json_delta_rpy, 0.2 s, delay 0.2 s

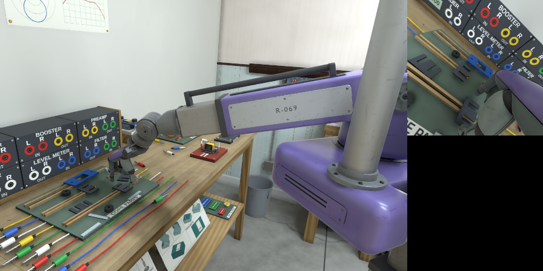R 474 510 45, 0 0 -100, 75 66 0, 37, tips 15 9 122, 15 85 123, 6 36 87, -8 31 78, -18 32 70. Base. Camera -312 568 466, 87 -37 -32, -38 -92 5

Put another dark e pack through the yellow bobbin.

{"arm": {"position": {"x": 0.3, "y": -0.4, "z": -10.0}}}
